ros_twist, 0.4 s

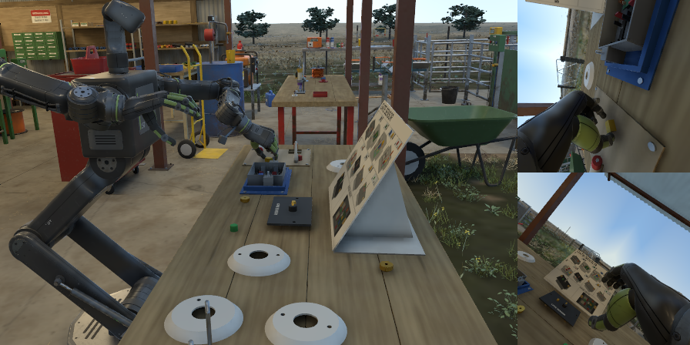R 330 -400 245, 67 19 -71, 69 18 70, 70, tips 15 5 125, 21 89 126, 4 89 125, -12 90 122, -27 91 108. L 471 183 19, 23 52 -83, -92 38 -2, 18, tips 15 -23 124, 15 -70 125, 6 -44 74, -10 -41 66, -21 -40 60. Base. Camera 636 -1460 460, -12 95 -29, 99 12 -3

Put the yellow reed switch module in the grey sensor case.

right_twist: {linear: {x: 0.000, y: -0.001, z: 0.000}, angular: {x: 0.00, y: 0.00, z: 0.00}}
right_gripper: {position: 0.069}
right_thumb: {thumb_x: 0.000, thumb_y: 0.000, thumb_z: 0.000}
right_index: {index_x: 0.000, index_y: 0.000, index_z: 0.000}
right_middle: {middle_x: 0.000, middle_y: 0.000, middle_z: 0.000}
right_ring: {ring_x: 0.000, ring_y: 0.000, ring_z: 0.000}
right_little: {little_x: 0.000, little_y: 0.000, little_z: 0.000}
left_twist: {linear: {x: 0.000, y: -0.002, z: -0.002}, angular: {x: 0.40, y: -0.17, z: 0.00}}
left_gripper: {position: 0.018}
left_thumb: {thumb_x: 0.000, thumb_y: 0.000, thumb_z: 0.000}
left_index: {index_x: 0.000, index_y: 0.000, index_z: 0.000}
left_middle: {middle_x: 0.000, middle_y: 0.000, middle_z: 0.000}
left_ring: {ring_x: 0.000, ring_y: 0.000, ring_z: 0.000}
left_little: {little_x: 0.000, little_y: 0.000, little_z: 0.000}
cmd_vel: {linear: {x: 0.000, y: 0.000}, angular: {z: 0.000}}
